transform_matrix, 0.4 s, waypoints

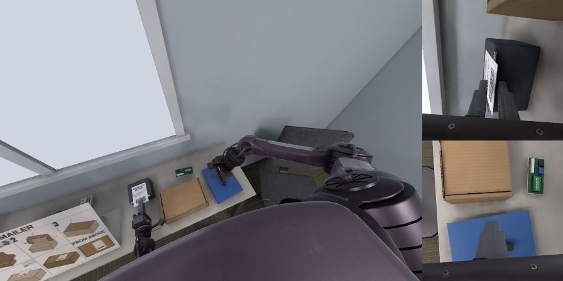R 401 -158 192, 16 38 -91, 99 0 17, 0. L 450 237 77, 98 3 -17, -17 -1 -99, 14. Base. Camera 124 -29 877, 57 -24 -79, -38 -92 0
right matrix: -0.064 0.985 0.160 0.401 0.925 -0.002 0.380 -0.158 0.374 0.172 -0.911 0.192; gripper: 0.000
left matrix: 0.033 -0.172 0.985 0.450 -0.999 -0.007 0.032 0.237 0.001 -0.985 -0.172 0.077; gripper: 0.014
base: 0.000 0.000 0.000

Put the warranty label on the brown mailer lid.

left gripper: 0.008
